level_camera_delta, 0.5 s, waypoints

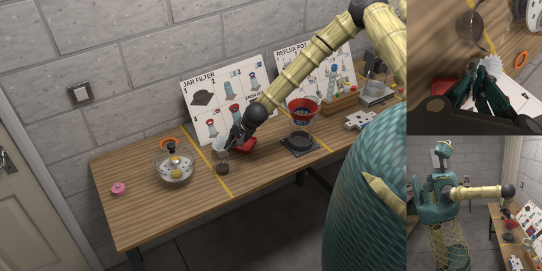R 16 970 1065, -44 86 26, -74 -51 44, 5. Base. Camera 1043, -7 65 76, 99 10 0

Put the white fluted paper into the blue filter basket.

R503460501500501500502 B500500500
